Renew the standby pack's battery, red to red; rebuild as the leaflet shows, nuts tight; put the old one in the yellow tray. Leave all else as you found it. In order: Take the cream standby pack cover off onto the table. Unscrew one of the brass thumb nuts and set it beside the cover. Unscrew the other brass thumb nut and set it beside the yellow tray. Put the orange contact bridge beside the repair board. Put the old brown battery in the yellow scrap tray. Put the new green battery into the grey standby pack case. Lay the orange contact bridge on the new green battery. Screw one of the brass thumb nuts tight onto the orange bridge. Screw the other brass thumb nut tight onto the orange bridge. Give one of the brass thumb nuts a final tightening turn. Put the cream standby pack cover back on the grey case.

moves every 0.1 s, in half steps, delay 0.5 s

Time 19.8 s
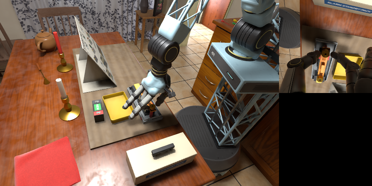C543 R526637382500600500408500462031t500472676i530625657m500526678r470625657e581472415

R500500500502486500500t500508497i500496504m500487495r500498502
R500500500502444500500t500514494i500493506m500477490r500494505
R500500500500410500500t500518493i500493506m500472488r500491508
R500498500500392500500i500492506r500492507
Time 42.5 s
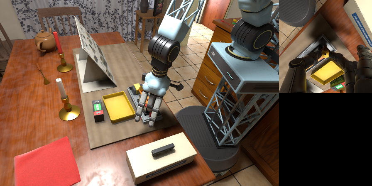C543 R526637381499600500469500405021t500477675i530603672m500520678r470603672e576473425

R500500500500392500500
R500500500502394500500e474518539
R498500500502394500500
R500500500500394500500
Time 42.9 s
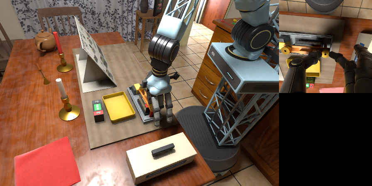C543 R526637381500600500547500412020t500477675i530596676m500520678r470597675e570475435

R498500500500394500500
R498500500500406500500
R498500500500430500500
R500500500500466500500t500506498m500489496
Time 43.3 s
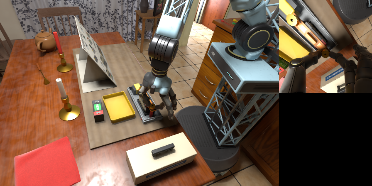C543 R526637381500600500595500469020t500477675i530594676m500520678r470594676e564478444

R500500500500504500500t500501500m500499500
R500500500500542500500t500499500m500501500
R500498500498576500500t500499500
R500498500500598500500t500499500
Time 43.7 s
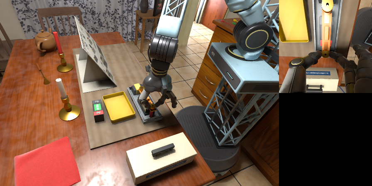C543 R526637381500600501591500541020t500477675i530594676m500521678r470594676e559483453

R500498500500606500500t500499500m500500499
R500498500500608500500t500497500i500502499m500503500r500502499
R500498502500608500500
R500498502500606500500m500502500
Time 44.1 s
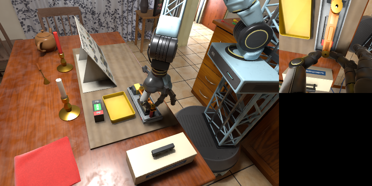C543 R526636381500600501590500544023t500476676i530594676m500522678r470594676e558483454

R500500500500606500500i500513493r500514493
R502500500500606500500i500516491m500501500r500520488
R500500500500608500500i500521487r500519488
R500498500500610502500i500513491r500515490
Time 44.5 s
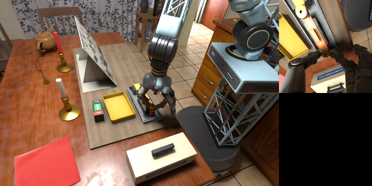C543 R526636381500600500597500474026t500474676i530595676m500524678r470595676e564478445

R500500500500612500500i500510493r500509493
R502500500500612500500i500506495r500507495
R500500500500610500500i500505497
R500498500500610500500i500504497r500503497
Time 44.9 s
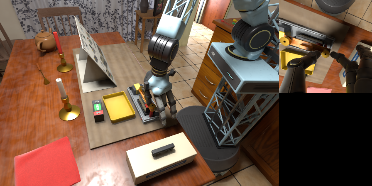C543 R526636381500600500552500414030t500472676i530605670m500526678r470607670e570475436

R500498500500610500500i500503498r500505496
R500500502500612500500
R502502500500612500500i500502498
R502502500500612500500t500501500i500501499m500498500r500503497
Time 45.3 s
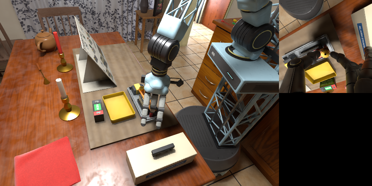C543 R526636381500600500475500403031t500472676i530620660m500526678r470620661e575473427

R500502500500610502500t500505500m500495500
R500500500500606502500
R500500500500582500500m500495500
R500500500500554500500t500501500m500498499
